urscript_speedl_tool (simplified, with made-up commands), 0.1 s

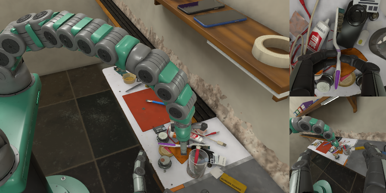R 52 459 272, 41 30 86, 82 28 -49, 126, tips 0 -75 146, 12 74 147, -12 74 147. L 149 753 576, 15 99 6, -11 7 -99, 5, tips 0 13 129, 12 -9 130, -12 -9 130. Camera 761, 0 65 76, 100 0 0

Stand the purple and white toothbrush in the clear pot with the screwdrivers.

right: speedl(in_tool([0.000, 0.000, 0.000, 0.00, 0.00, 0.00]), a=5)
right: rq_move(0)
right: set_thumb([0.000, 0.000, 0.000])
right: set_index([0.000, 0.000, 0.000])
right: set_middle([0.000, 0.000, 0.000])
left: speedl(in_tool([0.003, -0.002, -0.020, -0.01, 0.00, 0.08]), a=5)
left: rq_move(255)
left: set_thumb([0.000, 0.000, 0.000])
left: set_index([0.000, 0.000, 0.000])
left: set_middle([0.000, 0.000, 0.000])
